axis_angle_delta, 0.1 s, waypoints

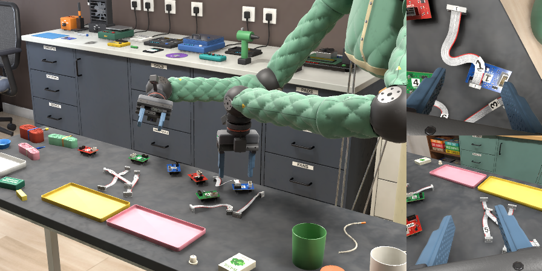R 824 -7 941, 23 93 -27, 96 -17 22, 52. L 602 217 858, 4 1 -100, -100 3 -4, 72. Camera 942 1724 1521, -15 -93 -34, -99 16 0

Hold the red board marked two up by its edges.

right position: 3.0 -1.9 -1.5; rotation: -0.90 -0.42 -0.07 18.3
left position: 4.3 -2.0 1.8; rotation: -0.07 -0.29 0.96 13.4; gripper: 3.3
